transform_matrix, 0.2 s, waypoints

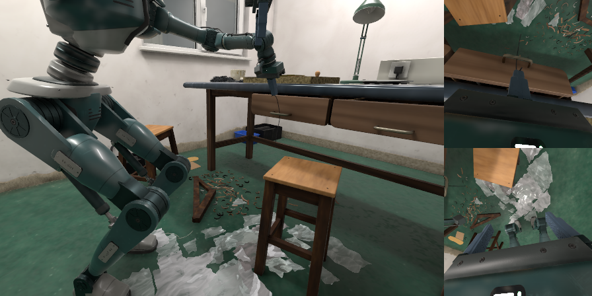R 480 6 885, 0 0 -100, 0 -100 0, 110. L 572 292 725, 32 32 -89, -70 71 1, 0. Camera 439 -648 768, -9 95 -31, 100 10 1
right matrix: 1.000 0.000 -0.001 0.480 0.000 -1.000 0.000 0.006 -0.001 0.000 -1.000 0.885; gripper: 0.110
left matrix: -0.638 -0.703 0.316 0.572 -0.623 0.711 0.325 0.292 -0.453 0.010 -0.891 0.725; gripper: 0.000

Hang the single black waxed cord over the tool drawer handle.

right matrix: 1.000 0.000 0.000 0.480 0.000 -1.000 0.000 0.006 0.000 0.000 -1.000 0.885
left matrix: -0.611 -0.703 0.363 0.554 -0.594 0.711 0.377 0.274 -0.523 0.014 -0.852 0.707
